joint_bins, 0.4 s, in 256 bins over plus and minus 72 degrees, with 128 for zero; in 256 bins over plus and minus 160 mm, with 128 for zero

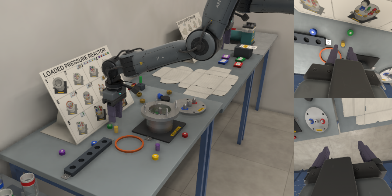R joints -40 12 -7 138 31 -98 -18, 200 -270 1100, 0 0 -100, 0 -100 0, 94. L joints 10 -1 1 62 2 -72 -4, 466 250 893, 0 0 -100, -2 -100 0, 34. Torso joints 726. Base. Camera -163 1183 1510, 42 -80 -43, -88 -47 1

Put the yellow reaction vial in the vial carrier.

128 128 128 128 128 128 128 255 129 128 128 126 128 129 128 92 128 128 128 128
